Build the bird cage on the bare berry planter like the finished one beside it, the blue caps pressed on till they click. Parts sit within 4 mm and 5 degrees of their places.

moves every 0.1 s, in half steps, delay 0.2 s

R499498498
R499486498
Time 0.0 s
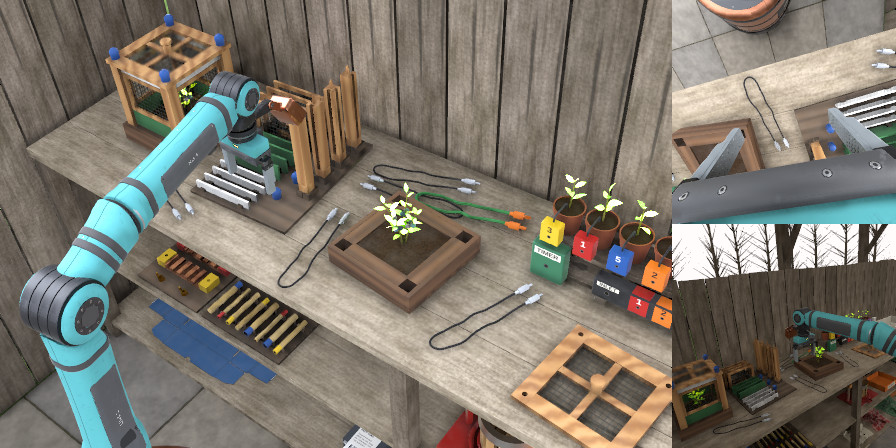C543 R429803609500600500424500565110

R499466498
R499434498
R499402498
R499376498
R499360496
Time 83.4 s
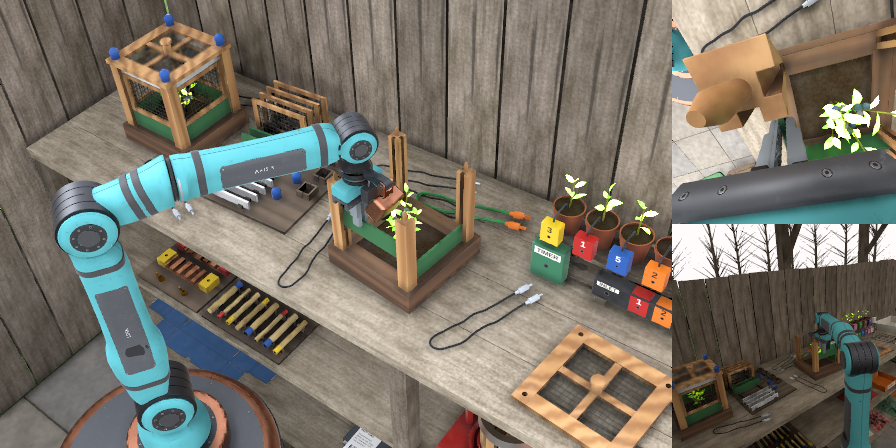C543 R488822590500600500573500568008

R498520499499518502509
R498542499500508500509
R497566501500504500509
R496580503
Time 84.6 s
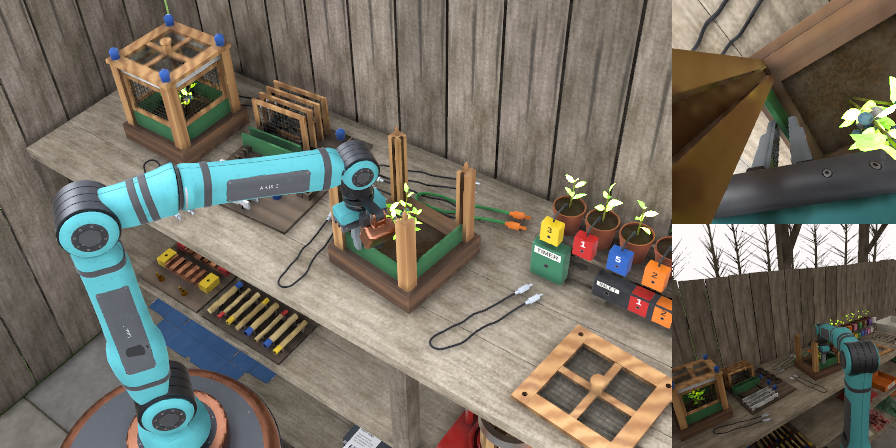C543 R488839590500600500588501547014

hold
R498500499501502498510
R497500501501502498506
hold
R496496500500500500500
R498486499
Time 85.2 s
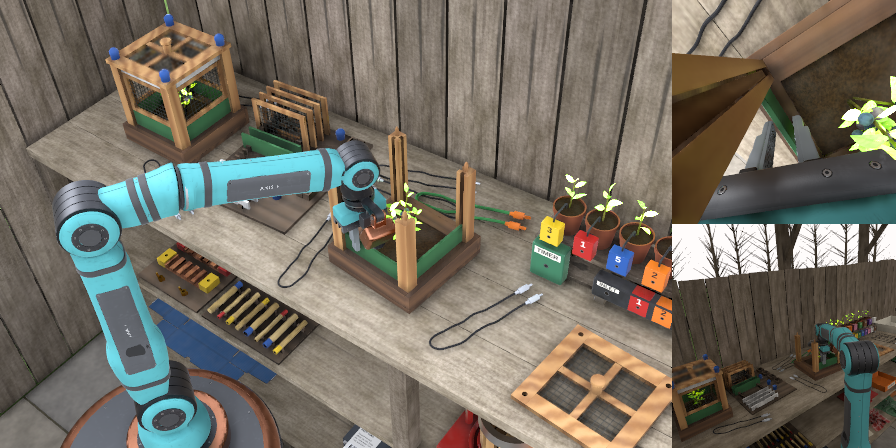C543 R488840590500600500588500547020

R498466499
R498436499
R498404499
R498378499
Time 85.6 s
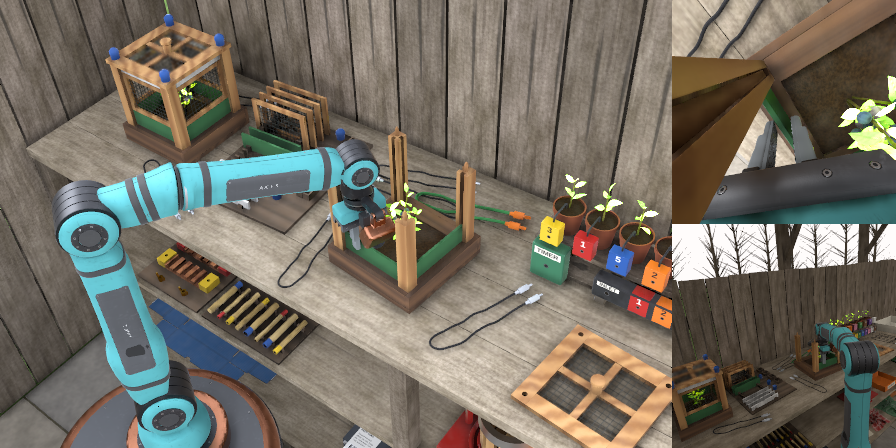C543 R488837590500600500588500547020

R497360501
R497352505
R496350512
R498356530500498500500
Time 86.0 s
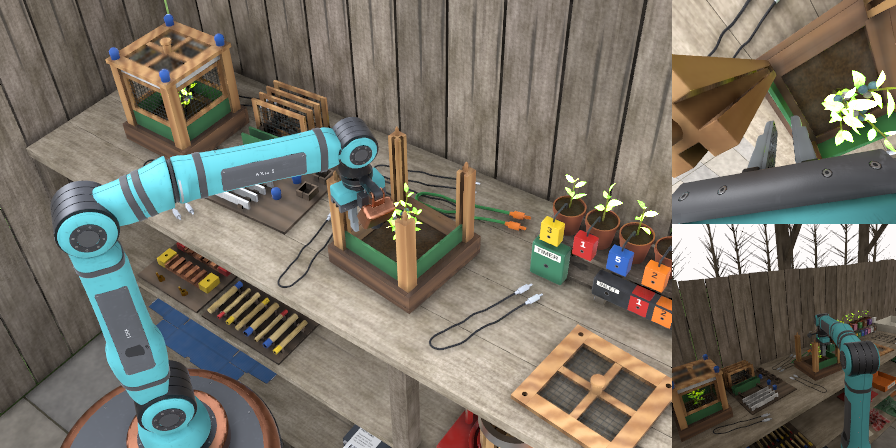C543 R488822590500600500588500547020

R498366555500496500500
R498392585500492500500
R499426613500486500500
R496462632500482500500
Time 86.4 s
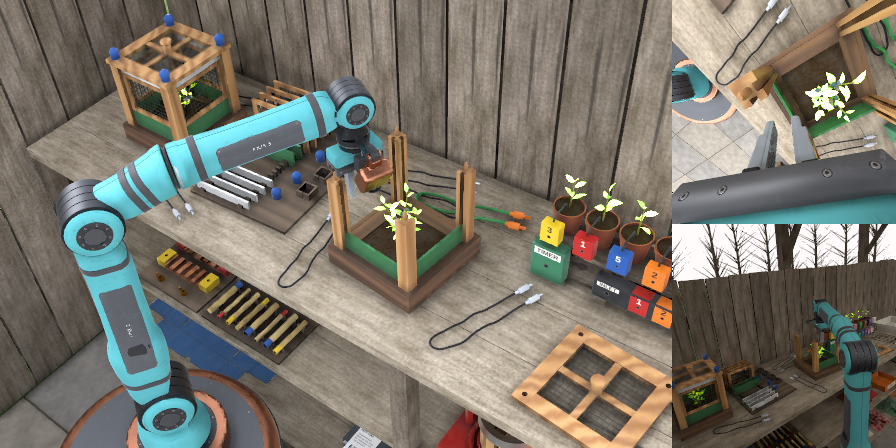C543 R488799594500600500588500547020

R489490644502480501500
R479508646502482501500
R467520643502482501500
R455526641502484501500
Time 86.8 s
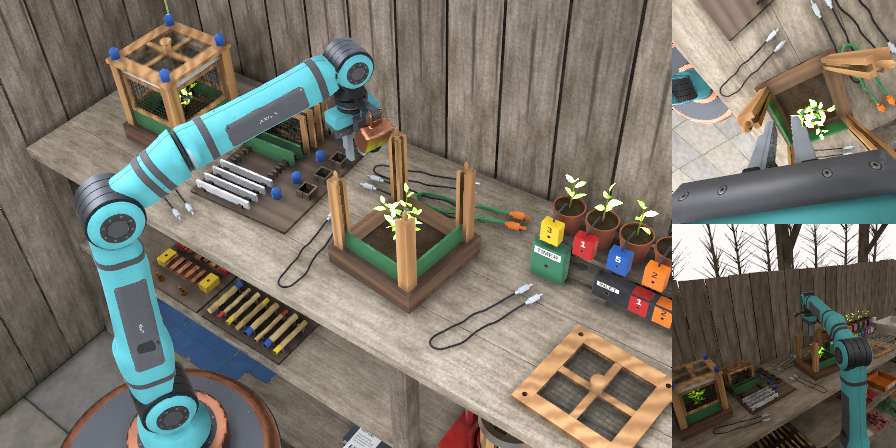C543 R488790616500600499583500555020

R445530638500484500500
R436536635501486498500
R430538631501486498500
R424540627503488500500
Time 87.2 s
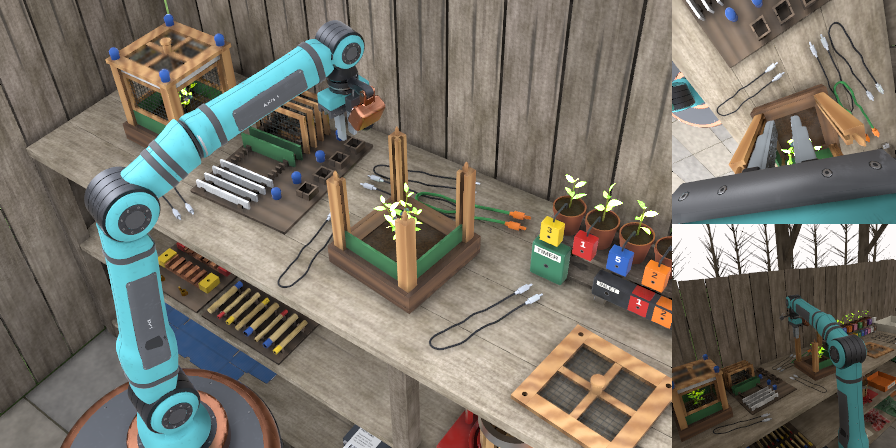C543 R482794638500600499578501563020

R422540623502488501500
R420542621502488501500
R420542621501486501500
R420542623501486501500
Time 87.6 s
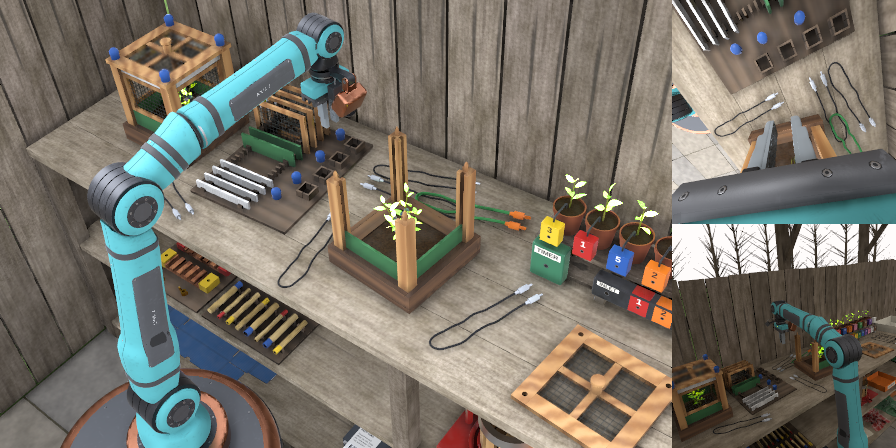C543 R470801658500600499573500568020

R421540621501486501500
R421540622501486501500
R423540622501486501500
R424538624501488501500
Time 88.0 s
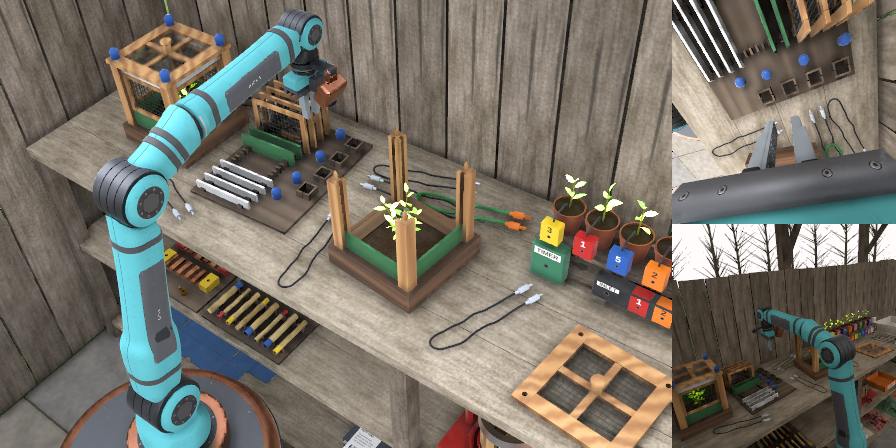C543 R460806675500600499569500573020

R425536624502490499500
R427536622502490499500
R431536617502490499500
R439532600501490502500
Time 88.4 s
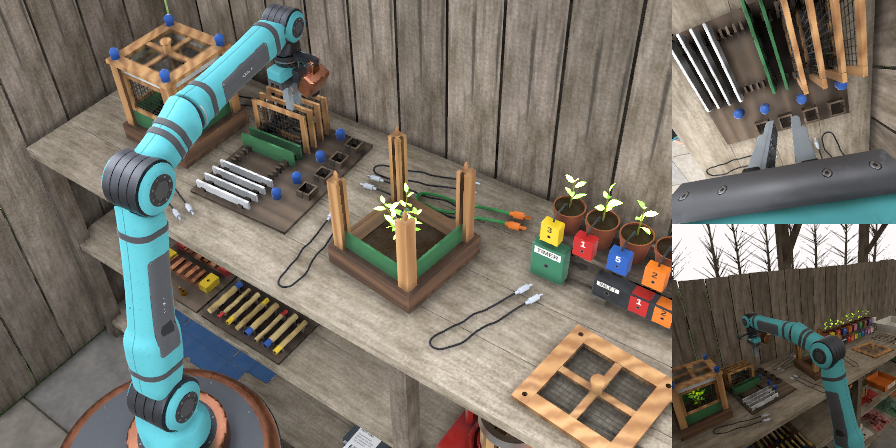C543 R446814697500600499563500578020

R453528577501492502500
R471518547501494502500
R485510523
hold
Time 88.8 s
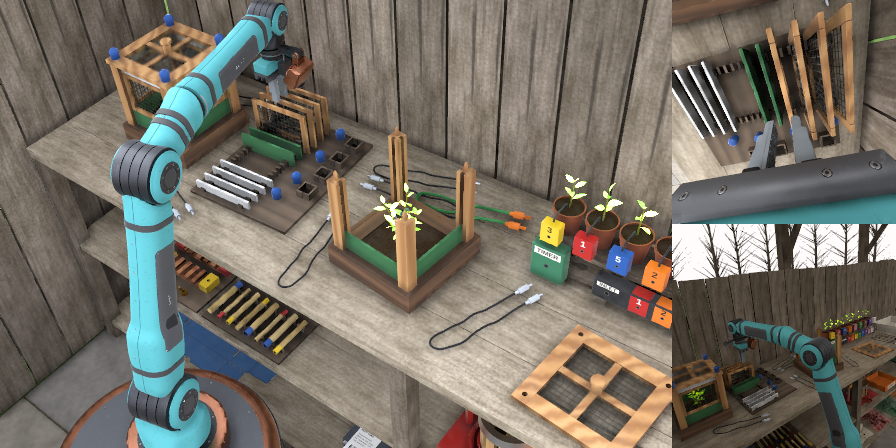C543 R437819713500600499559500581020

hold
R499498498
hold
hold
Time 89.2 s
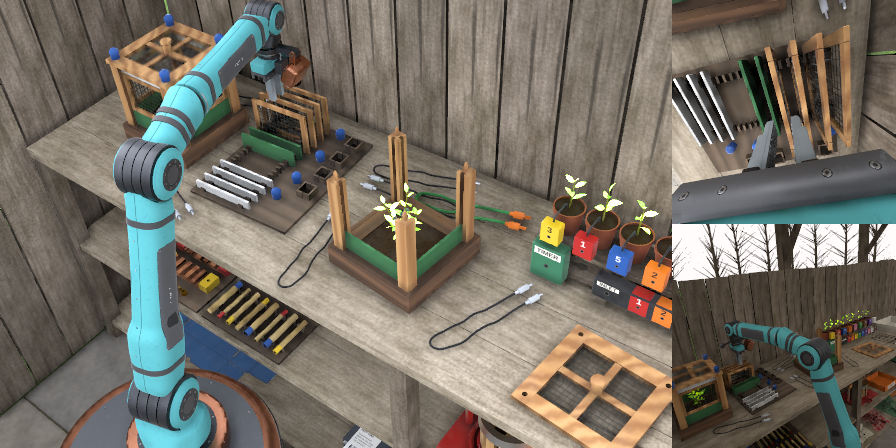C543 R436820715500600500558500581020

hold
R502496496
R504496495
hold
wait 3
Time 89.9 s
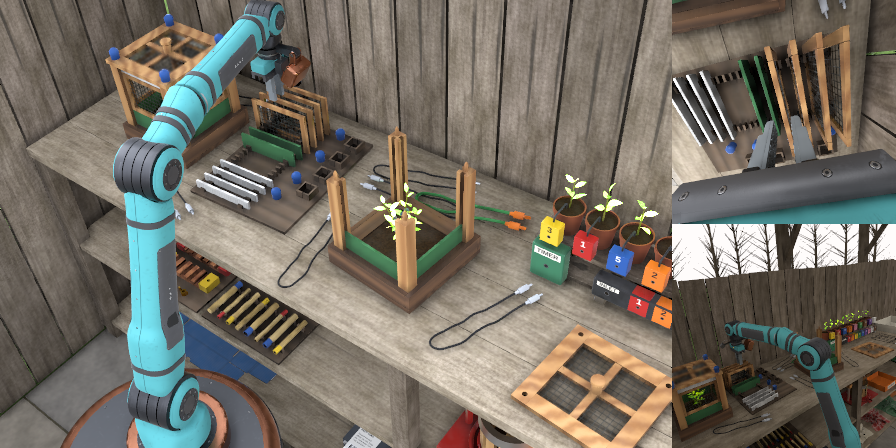C543 R436820715500600500558500581020

R497510500
R492526503
R484548509
R478562514
R476568515
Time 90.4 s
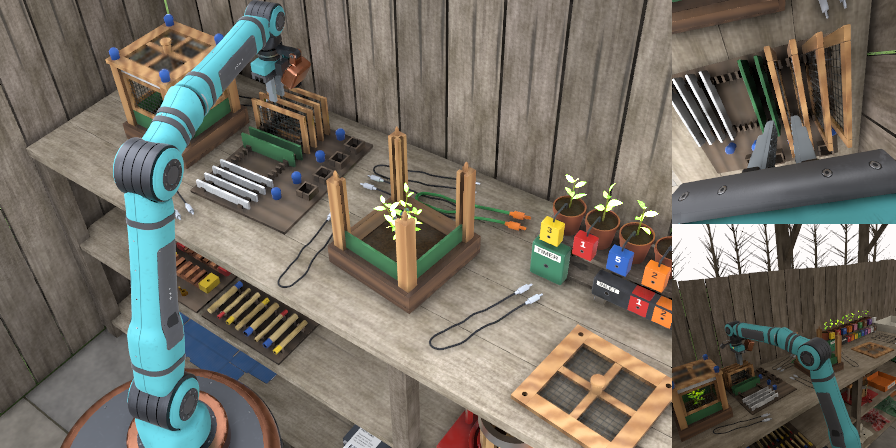C543 R436822716500600500558500581020

R478564514
R484552509
R492540503
R497524500
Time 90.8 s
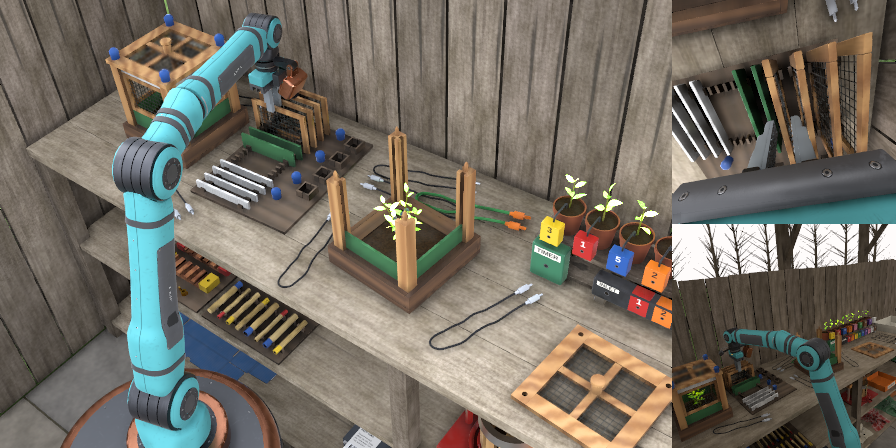C543 R432833718500600500558500581020

hold
hold
hold
hold
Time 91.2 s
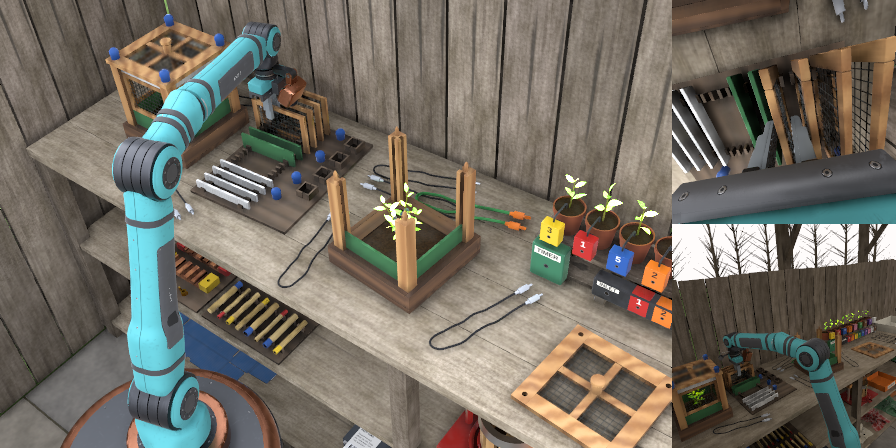C543 R431837719500600500558500581020

R500498497500502500480
hold
hold
hold
R500486497
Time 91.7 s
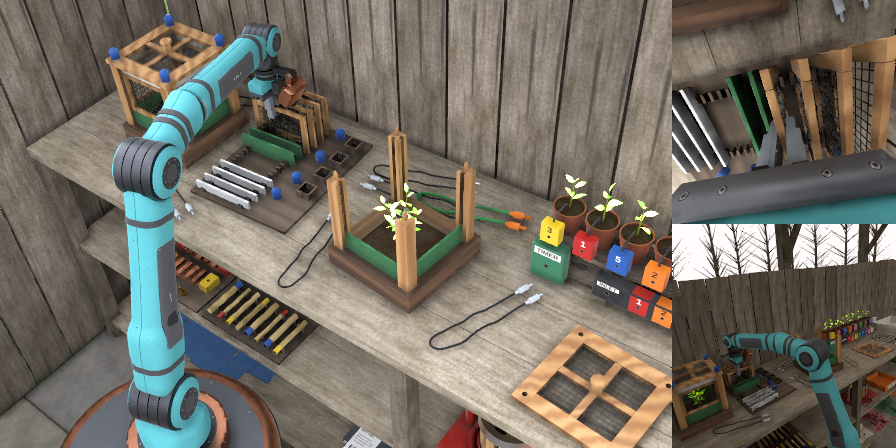C543 R431838719500600500559500581007

R500466497
R500436497
R500402497
R509380486502502499500
R525370462502506499500
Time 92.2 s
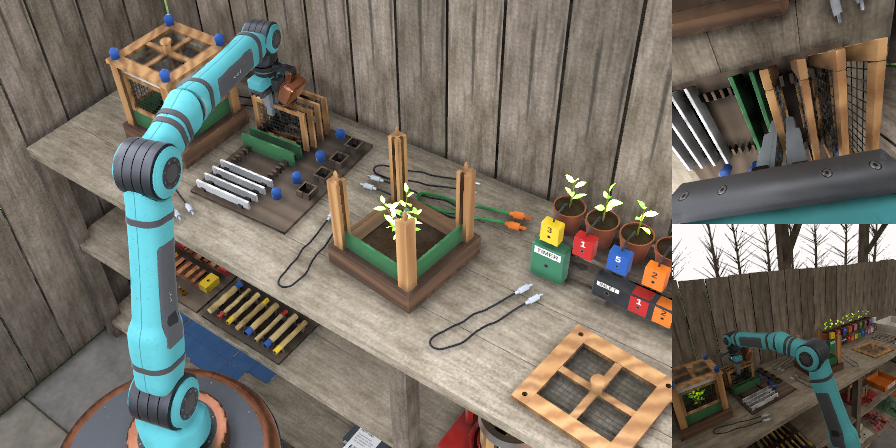C543 R431832719500600500559500581007

R540372439500510500500
R552378422500512500500
R557390411500512500500
R564402401
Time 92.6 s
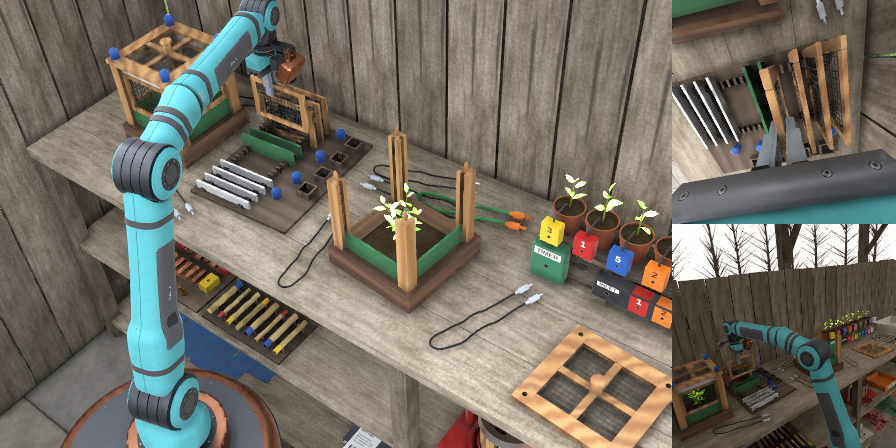C543 R435813713500600500562500579007

R569416392500502500500
R573426385
R575434381
R577440380500498500500
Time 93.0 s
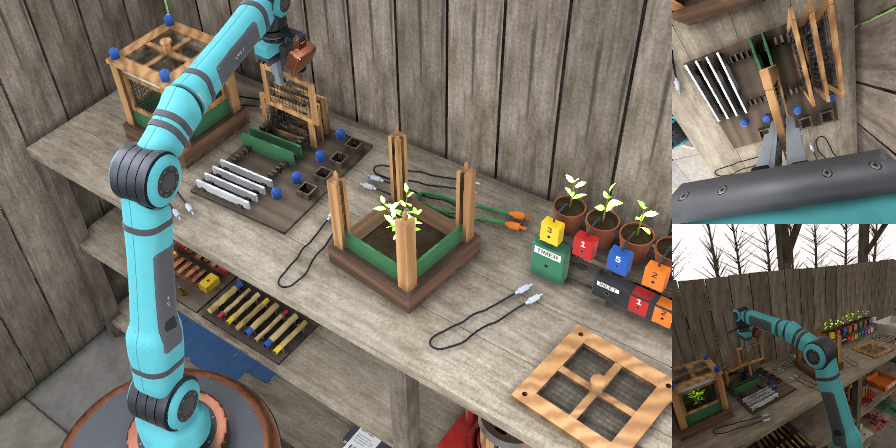C543 R445798698500600500565500576007

R576442379
R578446378499498498500
R577448376499498498500
R579450375
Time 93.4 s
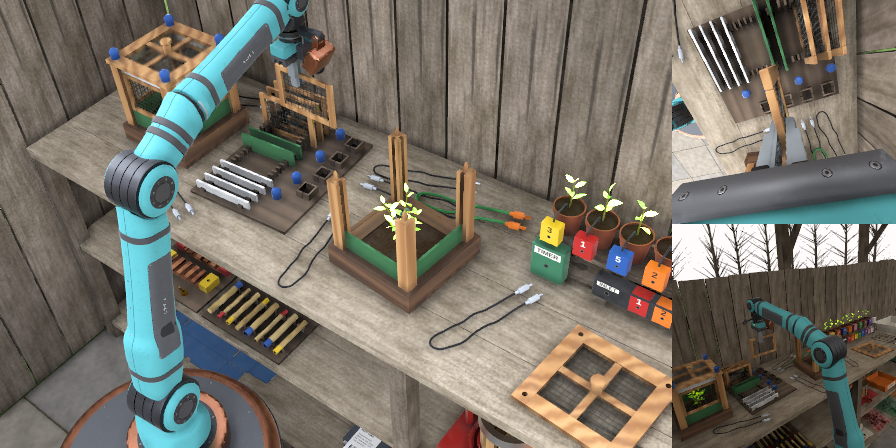C543 R458788680500600501564500577007

R579454376
R579456376499498498500
R577456376
R577456376499498498500
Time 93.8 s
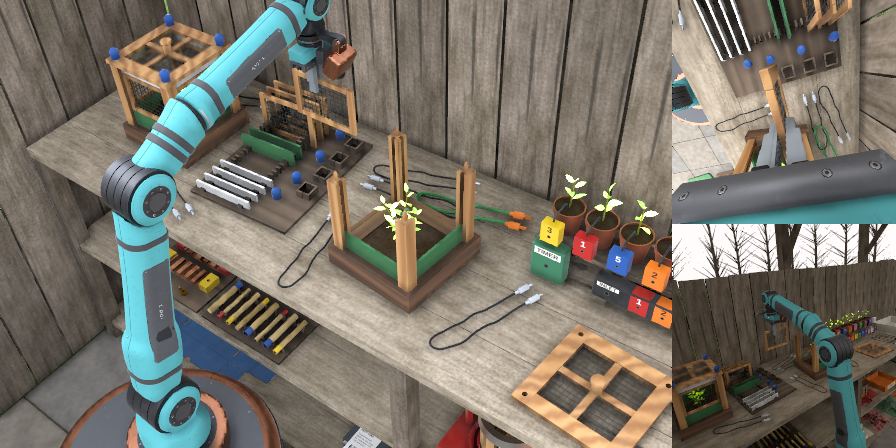C543 R470781660500600501563500578007

R576456374
R575456373
R574456372500498500500
R571458371
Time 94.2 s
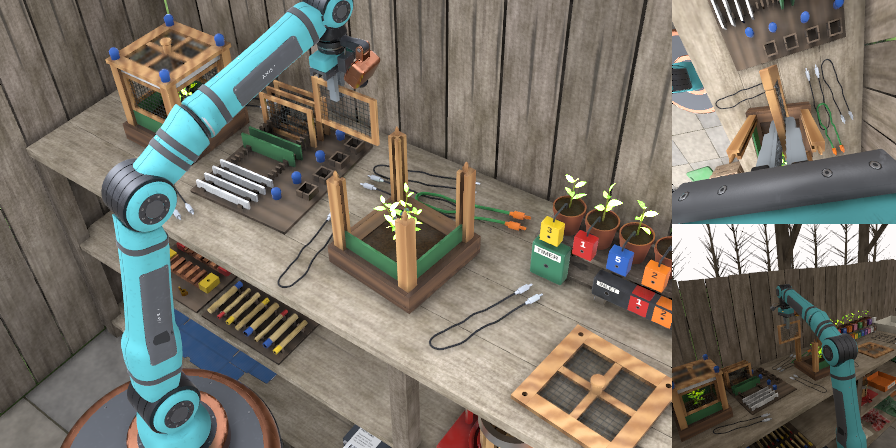C543 R483774641500600501562500578007

R569458371
R564458368497498500500
R557458366497496500500
R547460362
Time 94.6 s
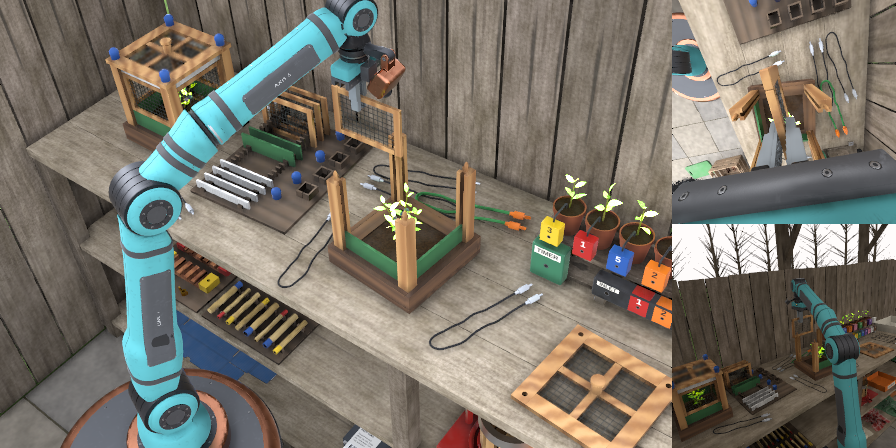C543 R493769623499600501562499579007

R522468369499502498500
R486478383499512498500
R451496406499520498500
R430516428499524498500
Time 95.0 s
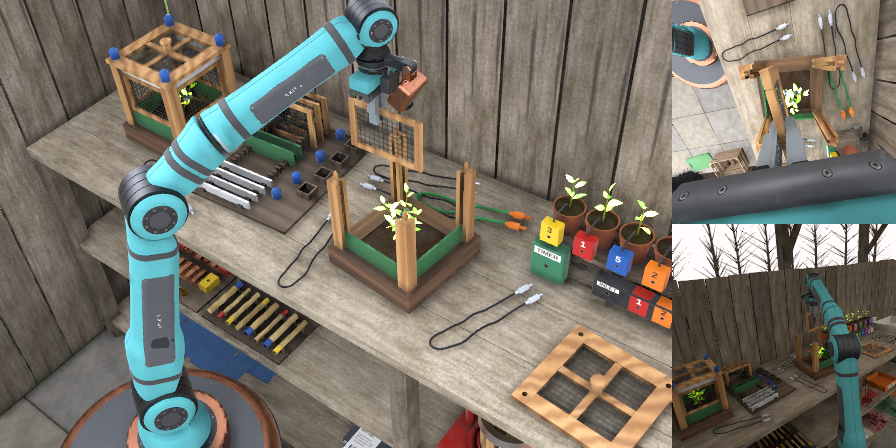C543 R502762599499600501561500579007

R435536450499520498500
R456552472
R478556488
R493552499
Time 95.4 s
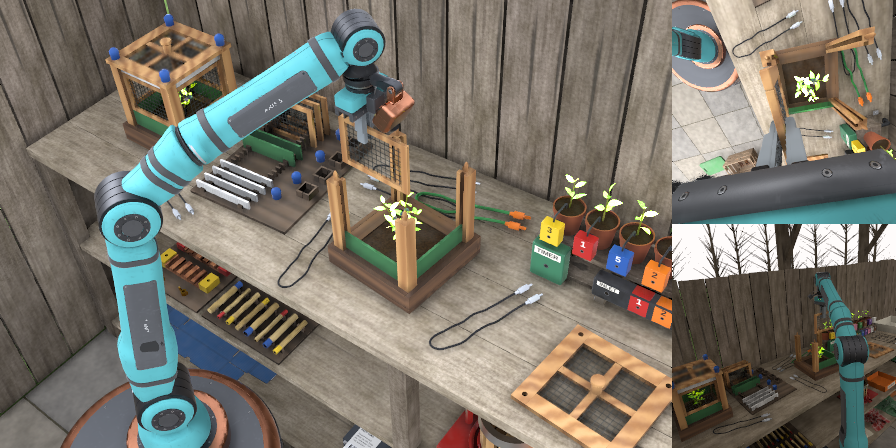C543 R492765588500600500570500571007

R497538500
R497522500500500500500
hold
hold
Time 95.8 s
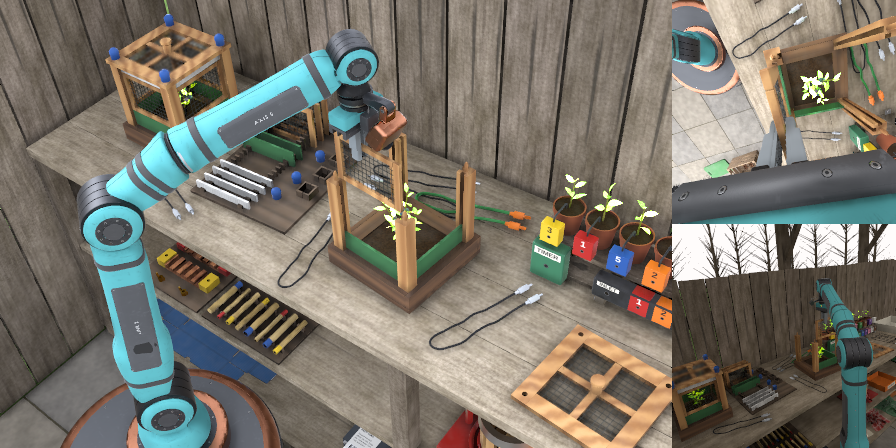C543 R491773587500600500571500571007

hold
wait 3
R493496501
hold
hold
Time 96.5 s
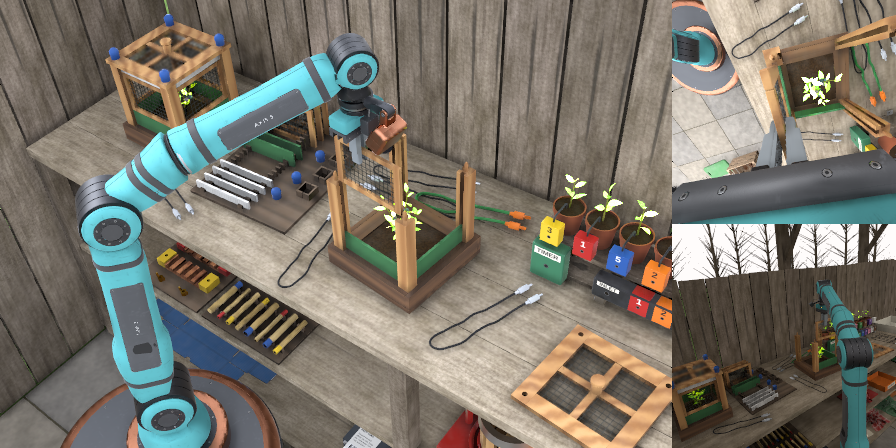C543 R491774587500600500571500571007

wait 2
R497498500
R496500501
R496504501
R496508501
R497510500
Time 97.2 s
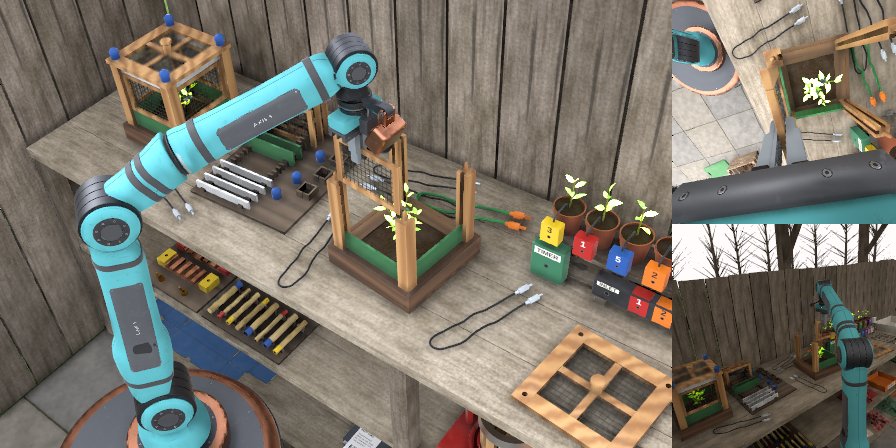C543 R491774587500600500571500571007

R497512500
R497512500
R496512499
R496512499
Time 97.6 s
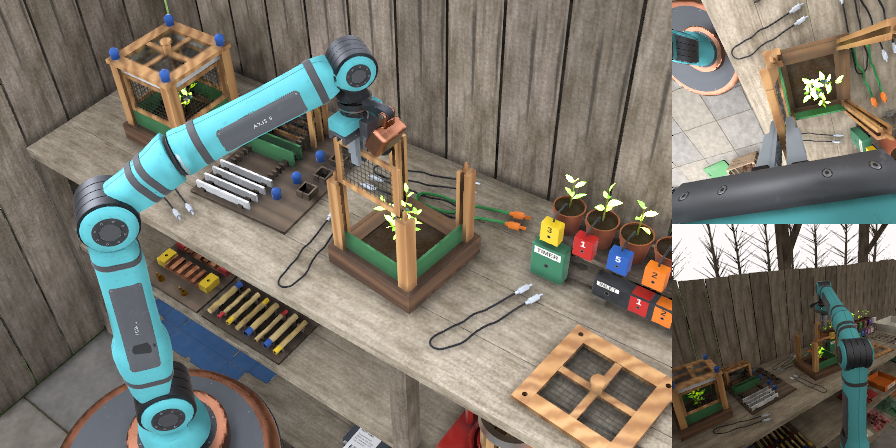C543 R491776588500600500571500571007

R496510499
R497506500
hold
hold
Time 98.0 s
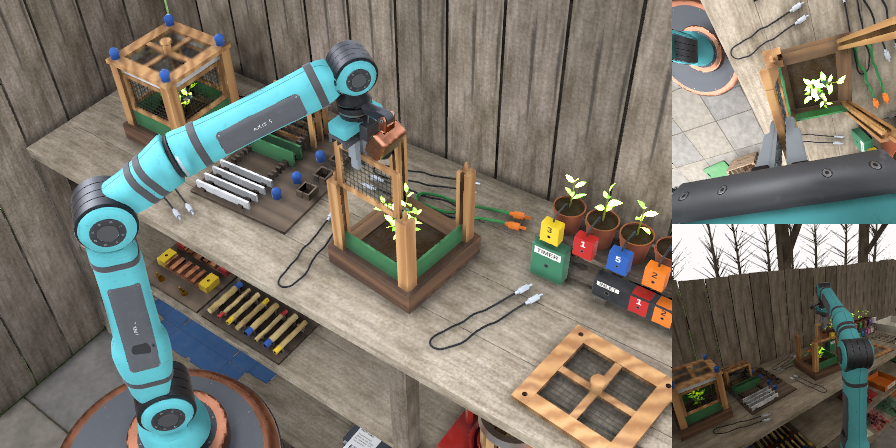C543 R491778587500600500571500571007

hold
R497514500
R497534500
R497564500
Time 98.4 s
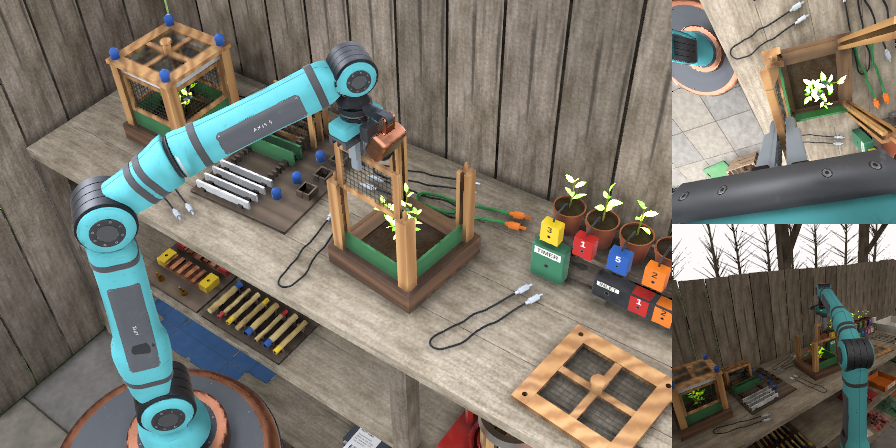C543 R491779587500600500571500571007

R496586499
R496604499
R496610499
R497606500
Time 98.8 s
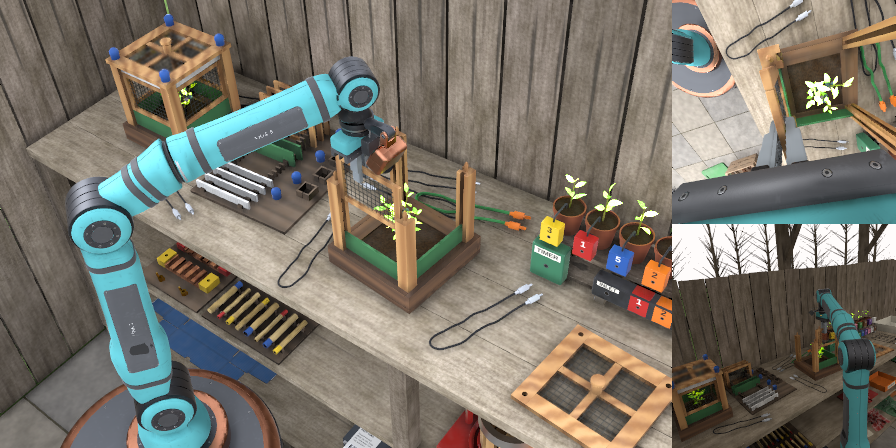C543 R491791587500600500571500571007

R497596500
R497574500
R497554500
R497538500
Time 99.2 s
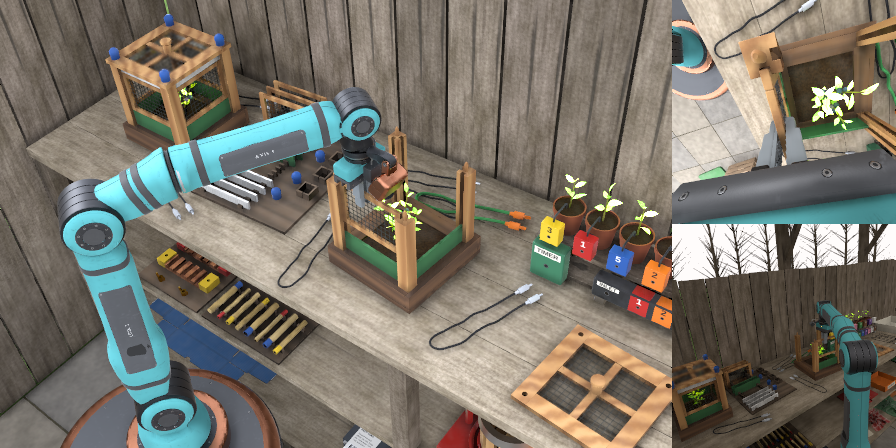C543 R491806588500600500571500571007

R497528500
R497518500
hold
hold
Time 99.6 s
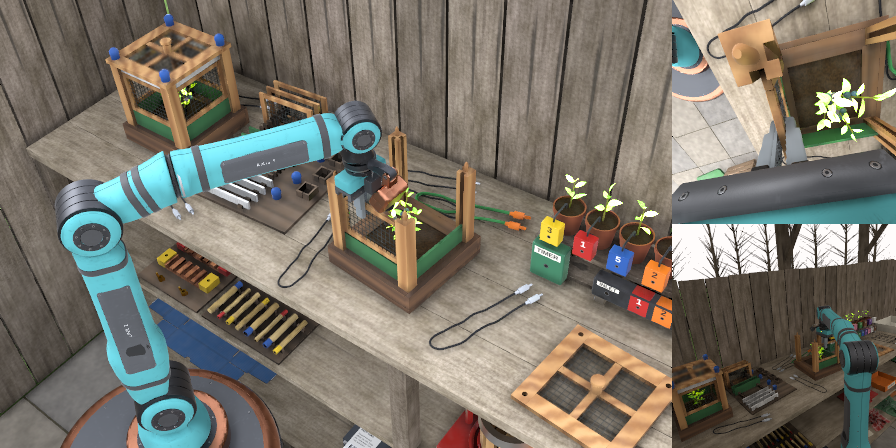C543 R491813588500600500571500571007

hold
hold
R497498500500500500512
hold
hold
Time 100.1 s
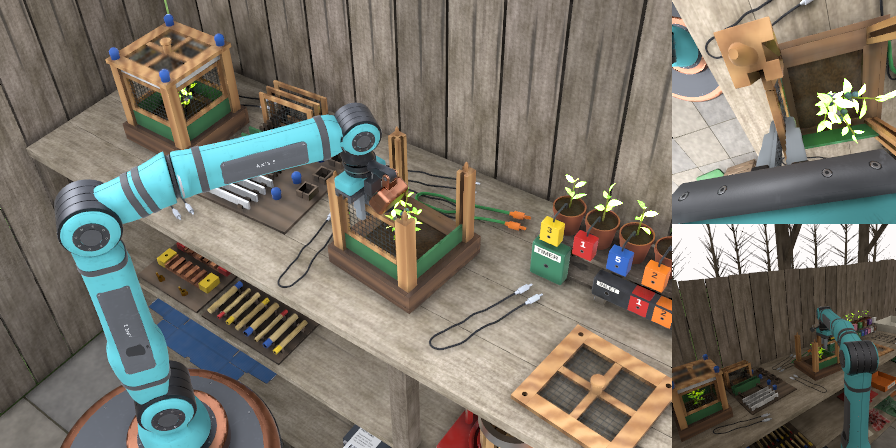C543 R491814588500600500571500571007

hold
R497494497
R497478497
R497454500
R497420500
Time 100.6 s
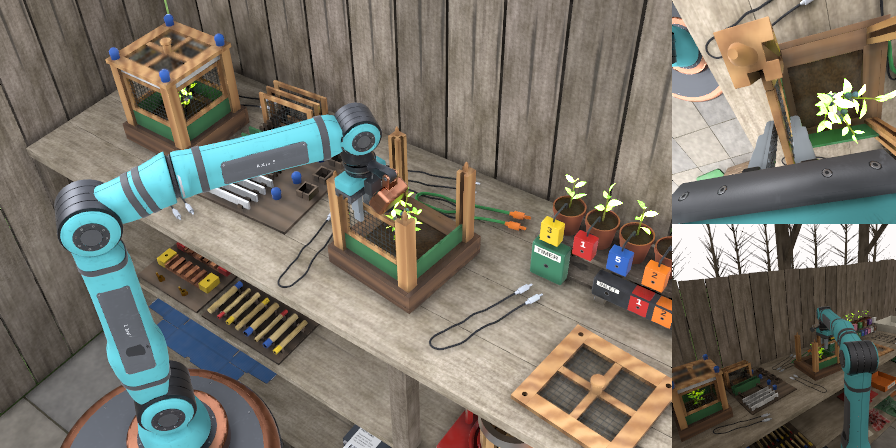C543 R491813587500600500571500571019

R499396504500498500500
R500396517500484500500
R501414535500468500500
R503442555500450500500
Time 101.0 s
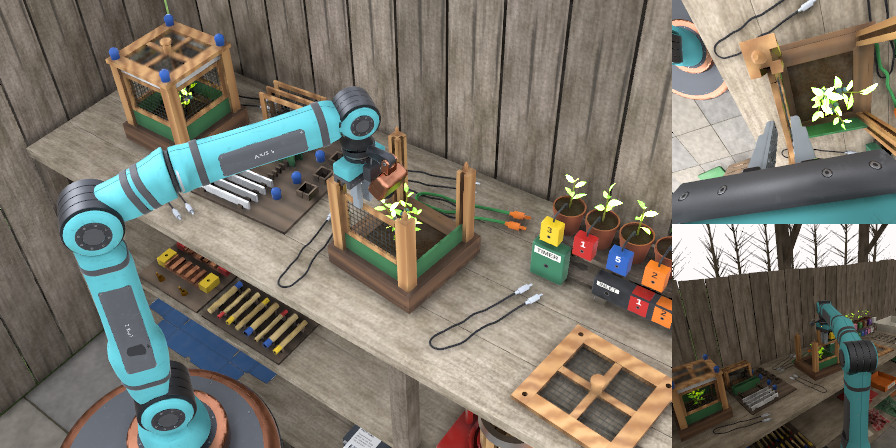C543 R491800588500600500570500572019

R506466570500438500500
R507484585500432500500
R509496596500430500500
R510504603500428500500
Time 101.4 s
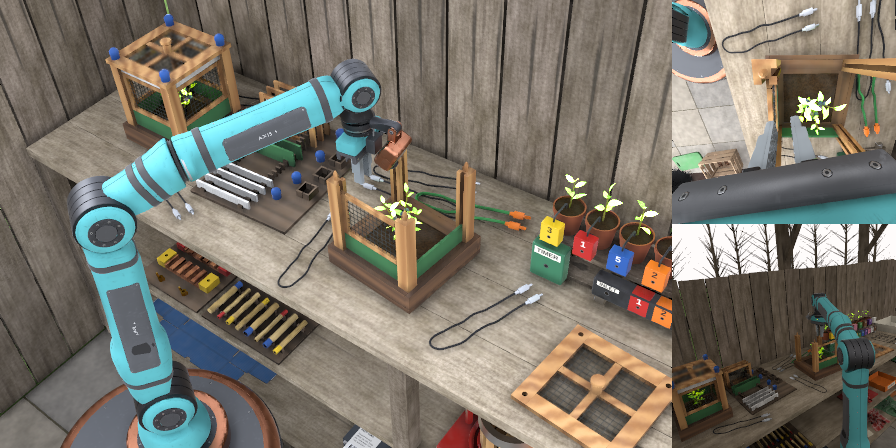C543 R492793596500600500550500587019

R508508602500428500500
R502510597502428499500
R497512590502428500500
R490512585502428500500
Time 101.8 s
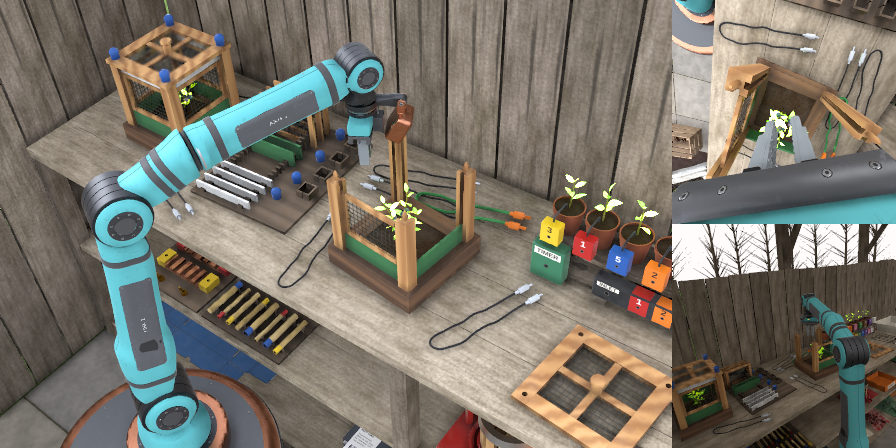C543 R494794614500600499507501600019

R486514584502428500500
R476516590500428500500
R468518595500428500500
R454522605500428500500
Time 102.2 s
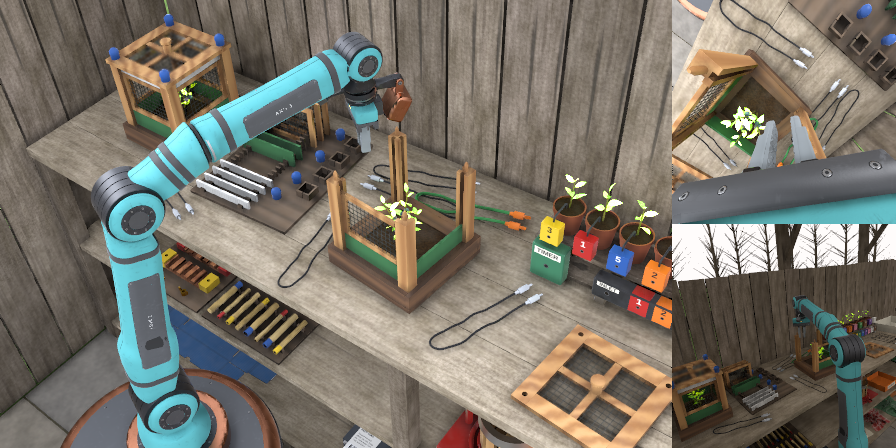C543 R492796628500600500468500595019

R441526610502428501500
R428528611502430501500
R416530609502430501500
R407530608501430501500
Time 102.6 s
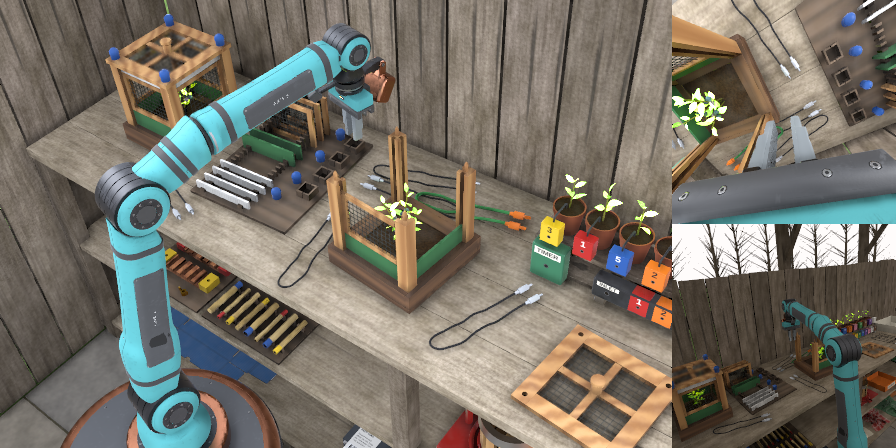C543 R485801645500600500434500575019

R401534605501430501500
R399536602501430502500
R399540600500430500500
R402542595502428499500
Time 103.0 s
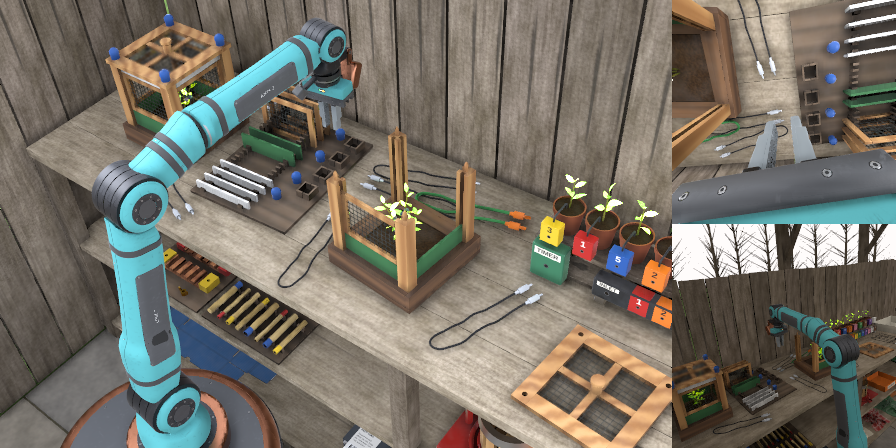C543 R470806662500600499410500544019

R403544590502428499500
R410544582502428501500
R417546574500428502500
R422546569500428502500
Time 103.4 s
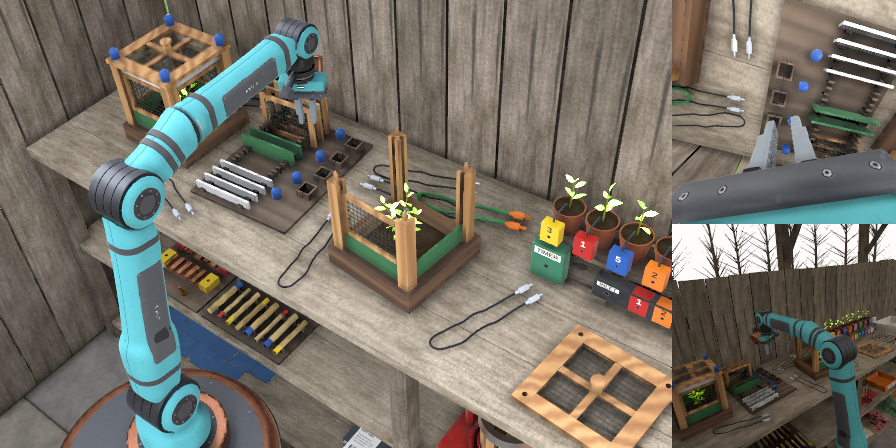C543 R455813677501600500400501506019

R425548565500430502500
R422554566502432500500
R419560571502436500500
R415566574502436501500
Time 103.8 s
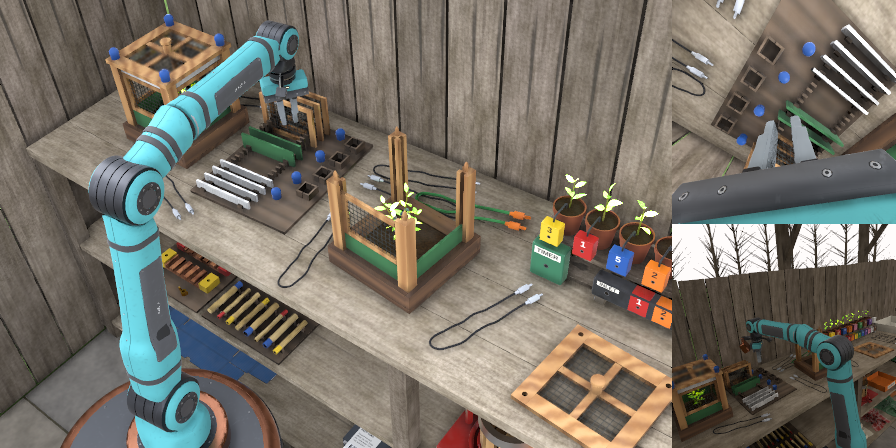C543 R443821688500600499406500467019

R414570573502436501500
R426564562502436501500
R441552547502438501500
R462536531500450500500
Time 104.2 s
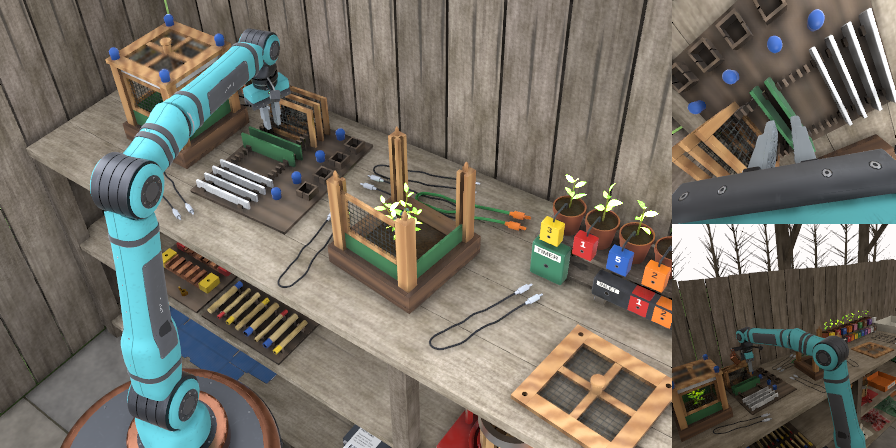C543 R430832699501600500423500436019

R478524517499462501500
hold
R497504500501490502500
hold
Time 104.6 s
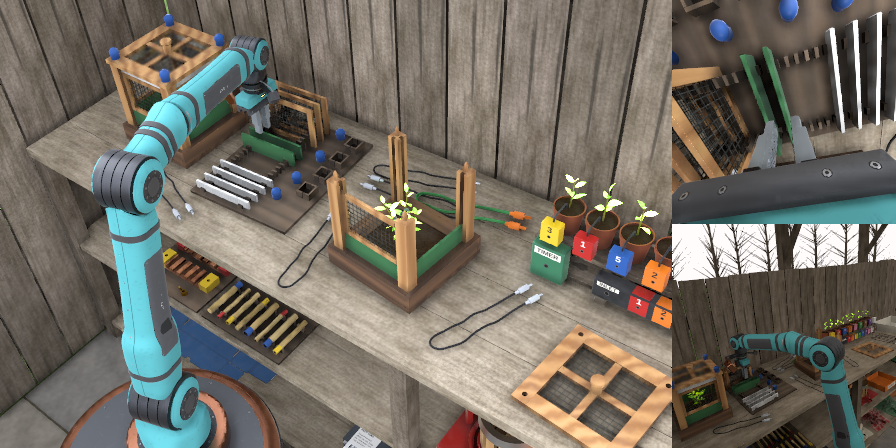C543 R425838704500600499440500420019

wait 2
R500496497500500500500
hold
R505504494
R517518486
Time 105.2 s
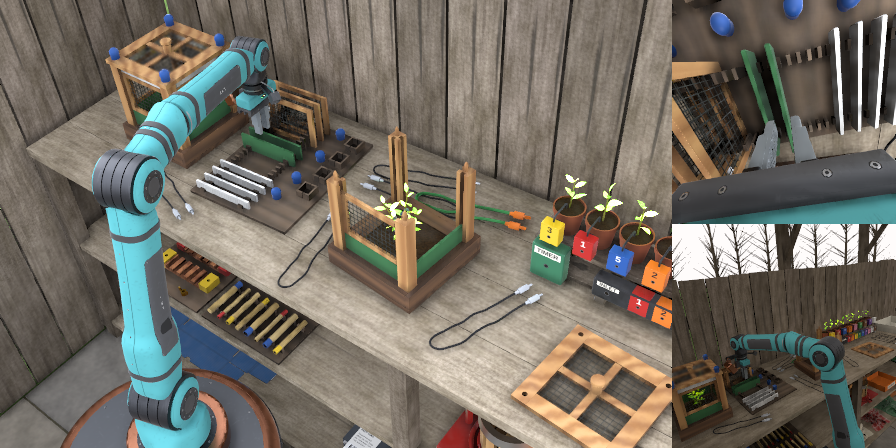C543 R425838704500600500442500419019

R530536476
R543550467
R543554467
R533552474
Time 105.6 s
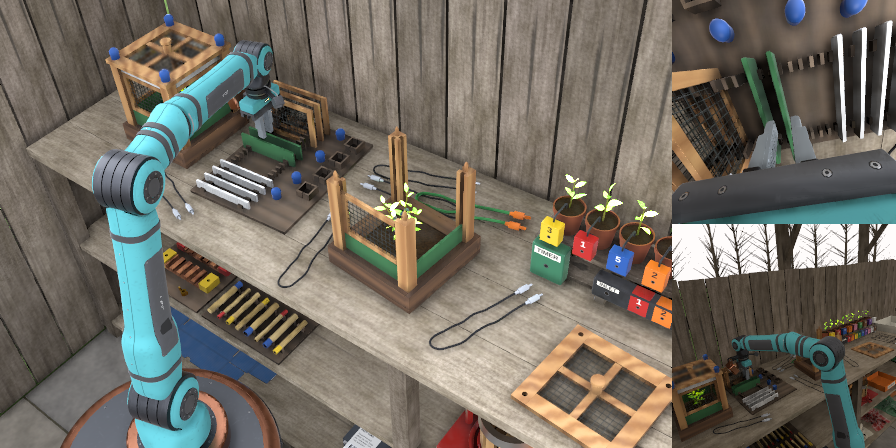C543 R428842701500600500442500419019

R518540484
hold
hold
R500500497
